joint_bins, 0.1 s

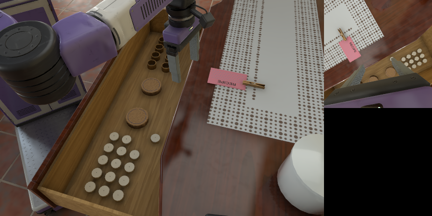R joints -17 88 -85 97 -99 94 -94, 586 493 322, 10 8 -99, 47 -88 -2, 92. Torso joints 452. Camera 1021 192 817, -54 27 -79, 48 88 -2

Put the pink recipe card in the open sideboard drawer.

117 127 124 116 124 123 118 213 128
